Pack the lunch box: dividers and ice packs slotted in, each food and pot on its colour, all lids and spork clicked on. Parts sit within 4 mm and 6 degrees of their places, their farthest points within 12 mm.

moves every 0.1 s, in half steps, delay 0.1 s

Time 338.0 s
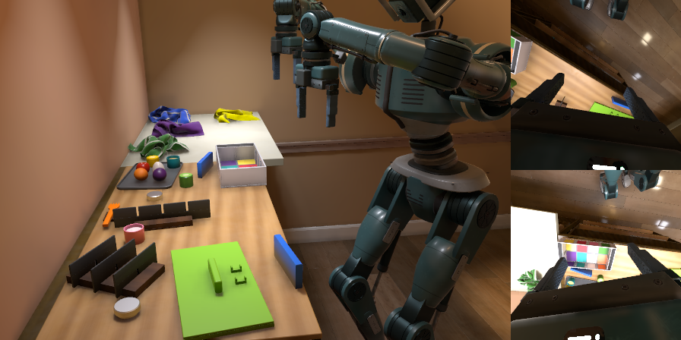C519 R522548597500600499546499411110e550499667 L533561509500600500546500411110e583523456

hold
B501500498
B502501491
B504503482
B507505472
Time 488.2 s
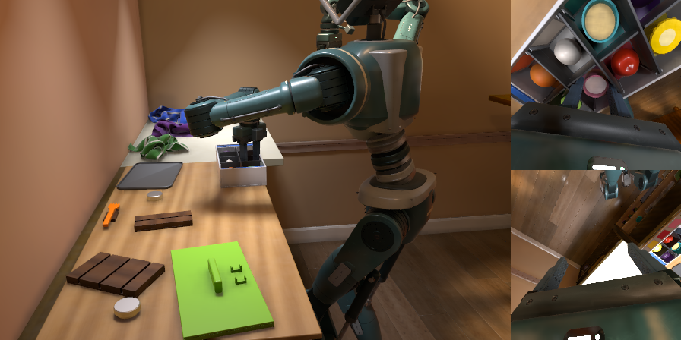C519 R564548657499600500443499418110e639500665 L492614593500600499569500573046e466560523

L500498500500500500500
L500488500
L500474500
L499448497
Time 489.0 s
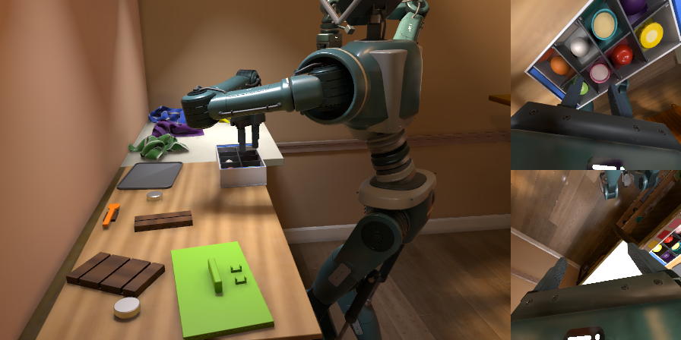C519 R564548657499600500443499418110e639500665 L490598586500600500569500573055e464553518

L474490404
L474500397
L474500397
L471500398
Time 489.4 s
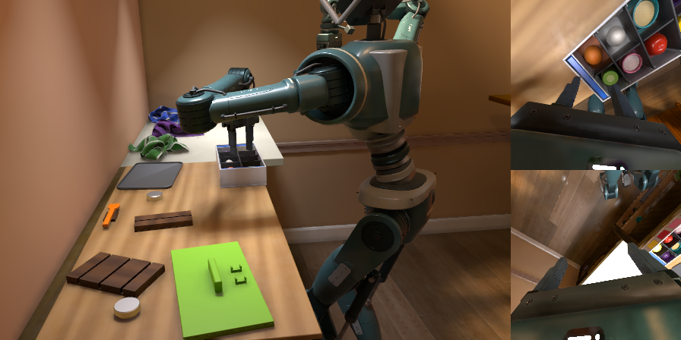C519 R564548657499600499443499418110e639500665 L484597564500600500569500573056e466551495

L471500398e542476383
L474502397
L474500397
L471500398
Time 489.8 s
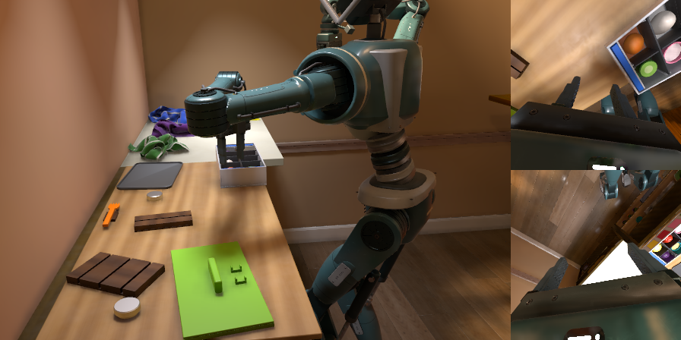C519 R564548657499600500443499418110e639499665 L479597545500600500569500573056e477546470

L471500398
L471500398
L472500396
L471500398497500501500
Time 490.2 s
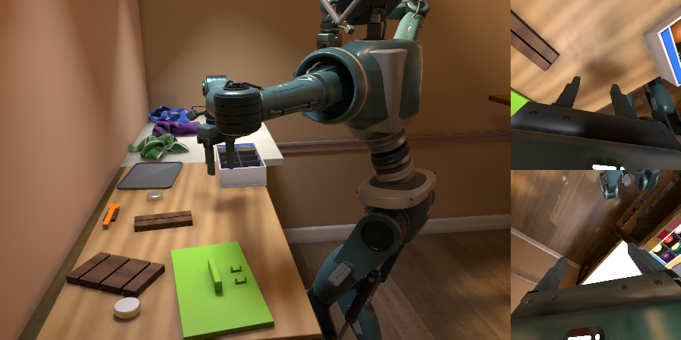C519 R564548657499600499443499418110e639499665 L472597520500600500569500573056e495541451

L473500399
L473500399
L472500396e573486468
L471500398
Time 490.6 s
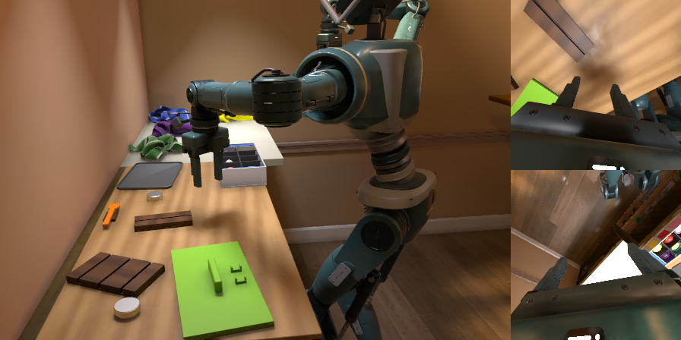C519 R564548657499600500443499418110e639499665 L466597498500600500569500573056e512535442

L471500398
L472500396
L471500398
L469500397
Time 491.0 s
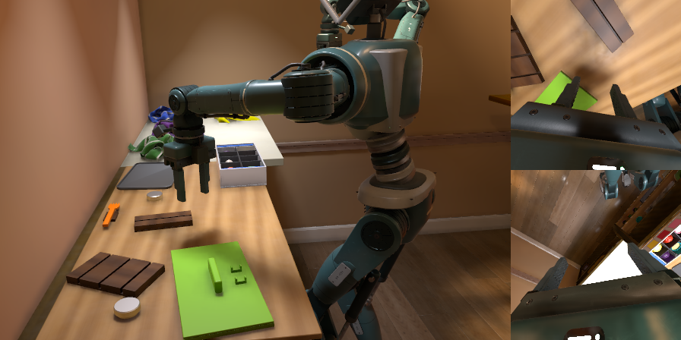C519 R564548657499600500443499418110e639499665 L460597479500600500569500573056e523533439

L471500398e521500496
L471500398e514506496
L471500398
L471500398
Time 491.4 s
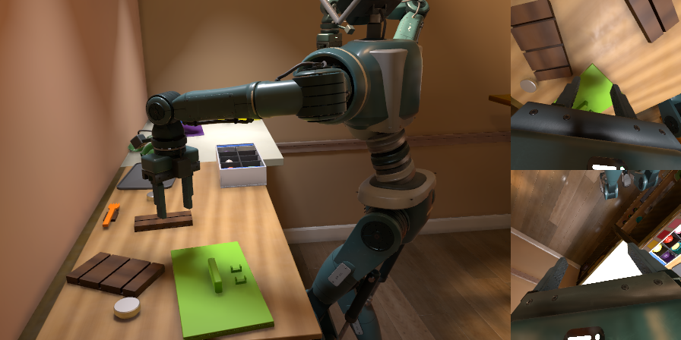C519 R564548657499600500443499418110e639499665 L453597454500600500569500573056e526533438

L471500398
L471500398
L469500397e472514505
L469500397
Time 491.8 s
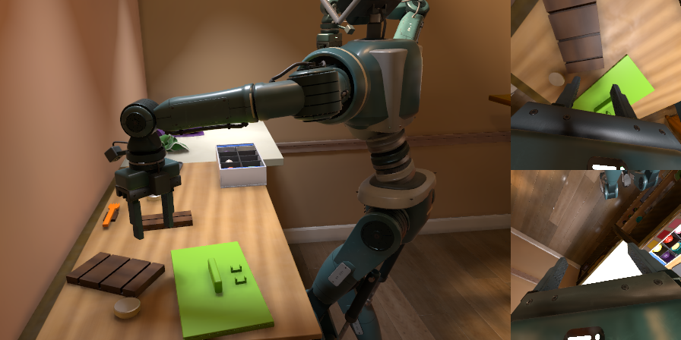C519 R564548657499600500443499418110e639499665 L447597432500600500569500573056e522534439

L470502400
L474512409
L477524423
L484530452
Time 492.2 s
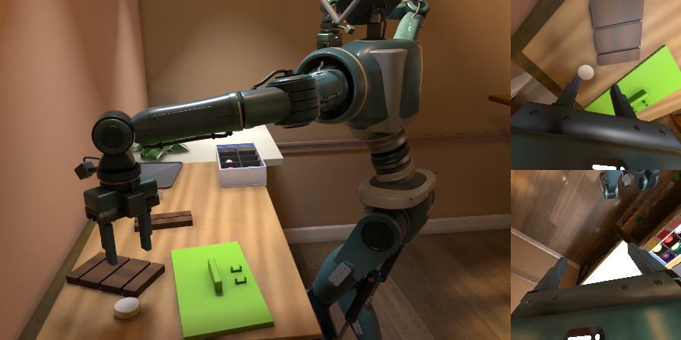C519 R564548657499600500443499418110e639499665 L442600413500600500569500573056e512536442

L493528480
L498516496
hold
hold
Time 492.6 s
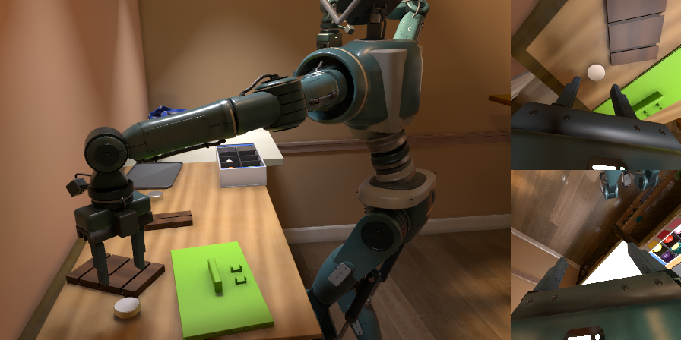C519 R564548657499600500443499418110e639499665 L442603412500600499569501573056e510537443

L499510502
L500522500
L500540500
L500552500
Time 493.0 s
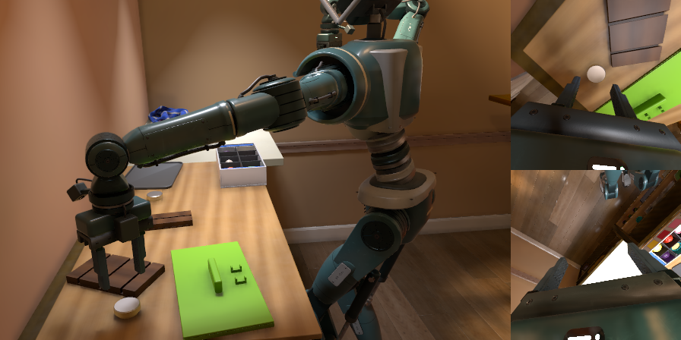C519 R564548657499600500443499418110e639499665 L442609412500600499569501573056e509538443

L499556502
L499550502
L500538500
L501526498
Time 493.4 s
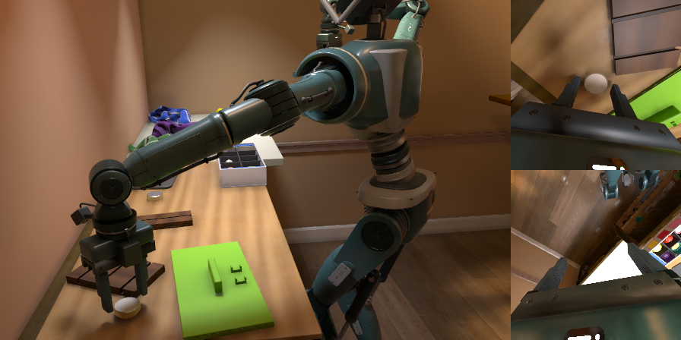C519 R564548657499600500443499418110e639499665 L442618412500600499569501573056e505540445

L500514500
hold
hold
L500498500501500498460
L500498500501500498460
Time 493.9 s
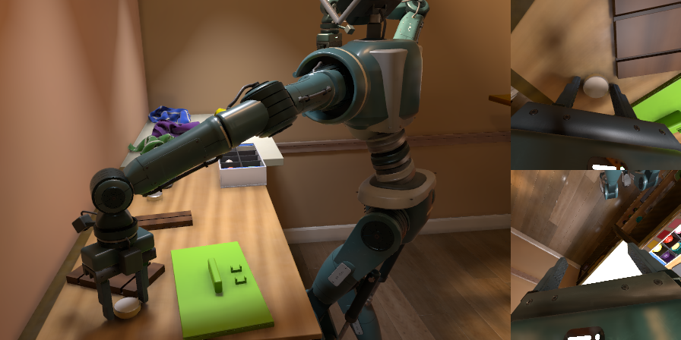C519 R564548657499600500443499418110e639499665 L442620412500600499569501573056e504540445

L500500500500500500460
L500500500500500500460
L500500500500500500490
L500502500500500500490
